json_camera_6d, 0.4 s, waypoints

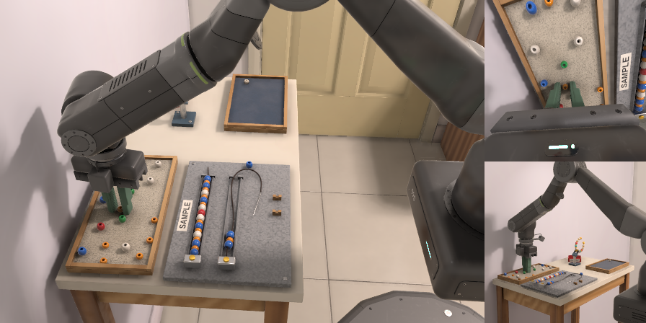R -220 79 857, 1 75 66, 98 14 -17, 18. Base. Camera 637, 0 -75 -66
{"arm": {"position": [-0.220, 0.079, 0.857], "rotation": [0.216, -0.644, 0.734, 0.976, 0.138, -0.166], "gripper": 0.018}, "base": [0.000, 0.000, 0.000]}

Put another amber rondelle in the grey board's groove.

{"arm": {"position": [-0.221, 0.079, 0.856], "rotation": [0.225, -0.642, 0.733, 0.974, 0.147, -0.170], "gripper": 0.009}, "base": [0.000, 0.000, 0.000]}
